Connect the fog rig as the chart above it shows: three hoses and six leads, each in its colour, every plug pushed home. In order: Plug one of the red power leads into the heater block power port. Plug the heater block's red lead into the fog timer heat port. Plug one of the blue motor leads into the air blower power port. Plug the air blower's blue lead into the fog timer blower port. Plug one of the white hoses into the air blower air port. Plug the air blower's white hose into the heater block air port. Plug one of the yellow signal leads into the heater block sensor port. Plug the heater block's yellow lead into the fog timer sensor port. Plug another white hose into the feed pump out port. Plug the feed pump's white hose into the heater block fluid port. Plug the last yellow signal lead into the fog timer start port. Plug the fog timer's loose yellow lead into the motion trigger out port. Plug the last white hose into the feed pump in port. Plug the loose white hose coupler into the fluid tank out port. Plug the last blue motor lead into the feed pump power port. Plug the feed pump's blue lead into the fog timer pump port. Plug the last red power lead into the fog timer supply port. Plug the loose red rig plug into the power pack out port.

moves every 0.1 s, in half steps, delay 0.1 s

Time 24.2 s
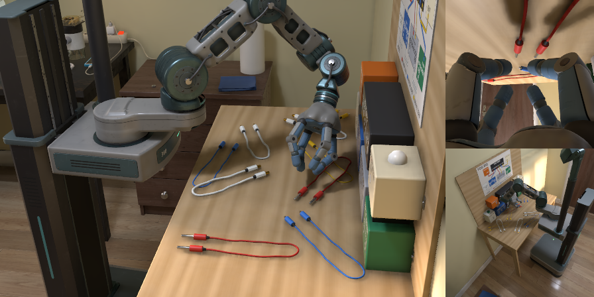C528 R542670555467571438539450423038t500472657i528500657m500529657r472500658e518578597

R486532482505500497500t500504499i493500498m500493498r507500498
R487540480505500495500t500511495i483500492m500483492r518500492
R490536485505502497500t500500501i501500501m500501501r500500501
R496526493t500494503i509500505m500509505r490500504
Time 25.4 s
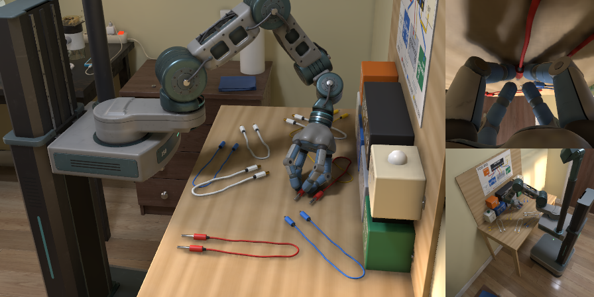C528 R539683551468573440537452421013t500482655i518500655m500514654r486500654e520581593

Rm500472476r528500476
R501508498t500523484i461500469
hold
hold
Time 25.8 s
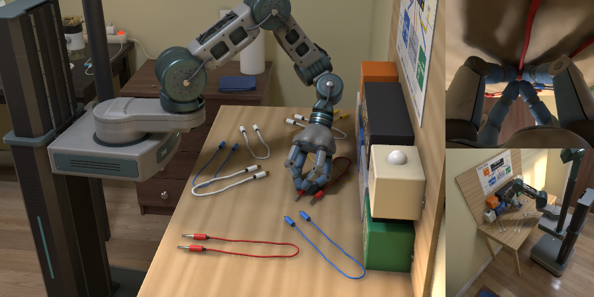C528 R539684551468573440537452421005t500483653i516500654m500508650r491500650e520581593

R500498500
R500488500
R499478498502496501500
R500472500505492497500t500519489i467500476m500478483r522500483
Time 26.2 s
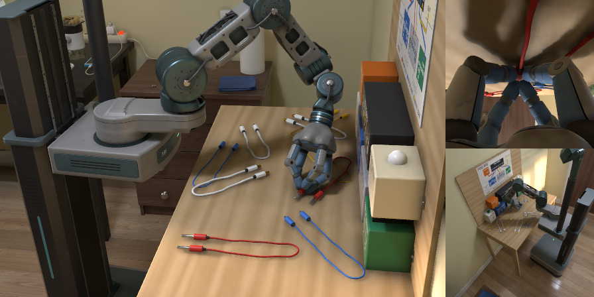C528 R539682551468574440537452421005t500483653i516500654m500508650r491500650e520581593

R500472500512476495500t500514492i474500483m500484489r516500489
R500474500519460493500t500509496i481500489m500491495r509500495e440436469
R498478499520452493500m500491495r509500495e432436461
R499484498520450495500t500513493i476500485m500486491r514500491
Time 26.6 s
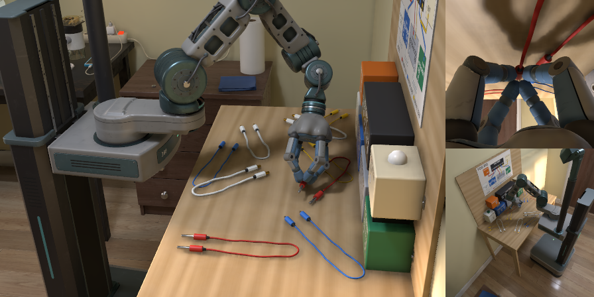C528 R539677551484580443552458426008t500482654i517500655m500509651r490500651e511570589

R502490501519448499500t500517491i472500482m500482487r518500487
R502490501518446501500t500519488i468500477m500478483r522500483
R501492498518446501500t500522486i465500473m500475479r525500479
R501492498516446502500t500524484i461500469m500472476r528500476
